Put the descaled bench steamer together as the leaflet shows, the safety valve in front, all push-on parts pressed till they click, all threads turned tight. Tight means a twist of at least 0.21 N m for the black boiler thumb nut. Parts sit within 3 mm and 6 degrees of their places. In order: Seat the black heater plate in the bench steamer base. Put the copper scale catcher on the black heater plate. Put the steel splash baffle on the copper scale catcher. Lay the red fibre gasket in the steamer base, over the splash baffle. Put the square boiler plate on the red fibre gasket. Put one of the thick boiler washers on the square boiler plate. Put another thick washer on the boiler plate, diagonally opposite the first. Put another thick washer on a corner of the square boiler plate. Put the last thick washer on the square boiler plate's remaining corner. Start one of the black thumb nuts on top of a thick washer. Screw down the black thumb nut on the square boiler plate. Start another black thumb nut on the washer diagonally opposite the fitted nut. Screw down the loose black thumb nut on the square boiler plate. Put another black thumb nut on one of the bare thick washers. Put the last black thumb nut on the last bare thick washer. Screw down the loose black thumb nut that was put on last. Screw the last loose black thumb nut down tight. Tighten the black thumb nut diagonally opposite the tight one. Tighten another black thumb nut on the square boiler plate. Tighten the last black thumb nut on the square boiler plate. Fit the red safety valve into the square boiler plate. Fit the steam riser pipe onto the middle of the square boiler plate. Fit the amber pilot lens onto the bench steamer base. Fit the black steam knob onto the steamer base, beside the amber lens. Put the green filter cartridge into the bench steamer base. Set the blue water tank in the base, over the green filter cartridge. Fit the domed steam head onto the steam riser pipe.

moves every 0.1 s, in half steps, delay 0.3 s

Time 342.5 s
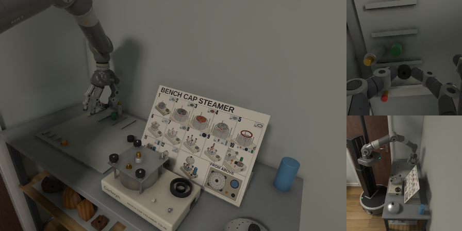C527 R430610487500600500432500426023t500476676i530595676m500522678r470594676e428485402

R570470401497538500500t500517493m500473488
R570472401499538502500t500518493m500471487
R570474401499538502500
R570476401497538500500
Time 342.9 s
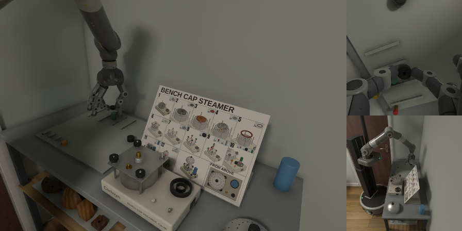C527 R444603466500600501415501448022t500477675i530595676m500522678r470594676e432470388

R568478400497540500500t500515495i500499500m500475490
R569478399499540502500t500516494m500473489
R569480399499538502500t500514495m500476490
R571482400499538502500t500516494m500473489
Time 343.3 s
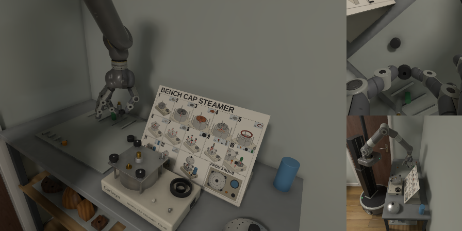C527 R459597444500600500403500475021t500477675i530595676m500522678r470594676e434461373

R570484401497540500500t500515495m500475490r500500501
R571484400497538500500t500513496m500479492e500480457
R570486401500538500500t500511496m500481493r500499501
R567490402500538500500t500509497m500484494
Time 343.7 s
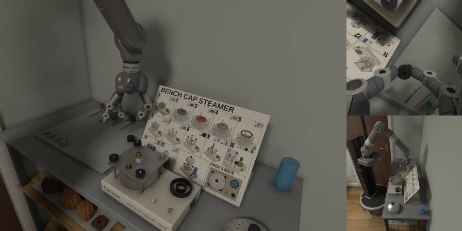C527 R474593422500600500400500505021t500477675i530594676m500522678r470594676e436455360

R564494408498536499500t500508497m500486495
R559496416497532500500t500507498m500487496
R550502430497528500500
R541508440498524499500t500508497
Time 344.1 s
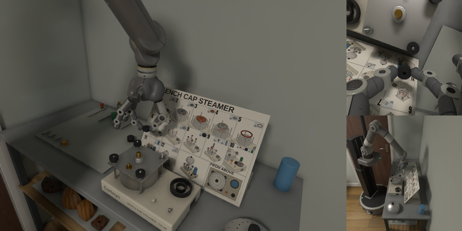C527 R489590400500600501406500534022t500476676i530594676m500522678r470594677e437452351

R528514458500516500500r500500499
R514522478500508500500
R505520491
R500510500
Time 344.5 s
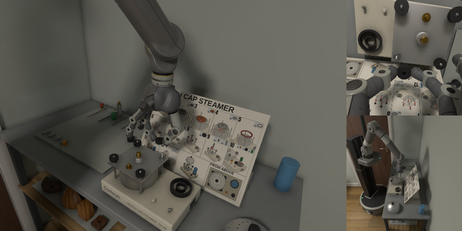C527 R499591386500600500414500551023t500476676i530594676m500522678r470594677e439453348

hold
R500500500
hold
R500502500
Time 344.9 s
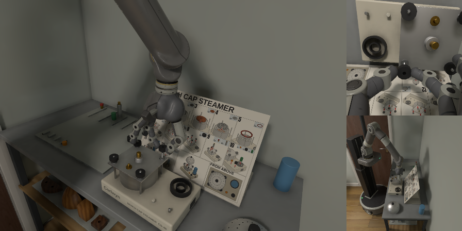C527 R501594383499600500416500554023t500476675i530594676m500522678r470594676e442455348

R498504499
R498508499
R500512500
R500512500
R500512500
